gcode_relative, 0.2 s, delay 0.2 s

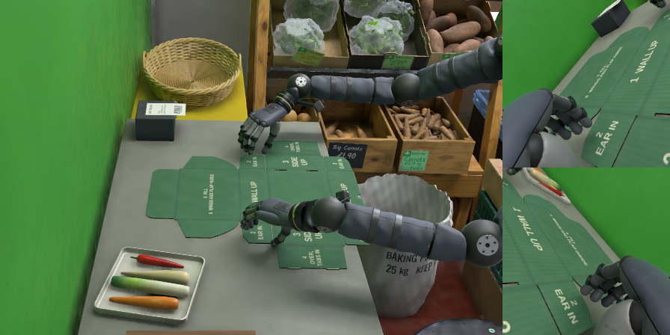R 712 -303 27, 29 24 -93, 71 59 38, 50, tips 14 15 124, 21 81 126, 4 81 125, -12 81 122, -27 83 109. L 727 79 27, 27 -26 -93, -66 65 -38, 51, tips 15 -14 124, 21 -81 126, 4 -81 125, -12 -81 122, -28 -83 109. Base. Camera 895 1300 954, -9 -85 -52, -100 7 5

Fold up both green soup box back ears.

T1 G91 G1 X-18.3 Y15.6 Z-0.1 A0.0 B-0.3 C0.2 S53.9
T1 M100 (thumb) 0.4 -1.8 -0.3
T2 G91 G1 X-21.4 Y16.1 Z-0.1 A0.2 B-0.1 C0.4 S52.8
